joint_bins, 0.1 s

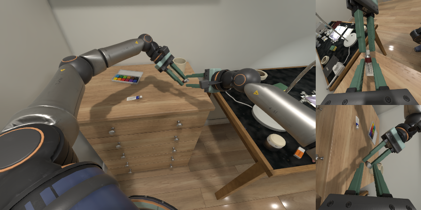R joints 83 -4 -82 57 -82 36 -96, 558 233 147, 26 83 -50, 42 38 83, 26. L joints 82 55 -80 65 -48 71 -102, 570 268 127, 23 -74 -63, -92 4 -39, 20. Torso joints 318. Camera 104 50 480, 55 43 -71, 61 -79 0

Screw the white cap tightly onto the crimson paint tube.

136 122 123 122 123 137 117 84 128 128 128 128 128 128 128 62 128
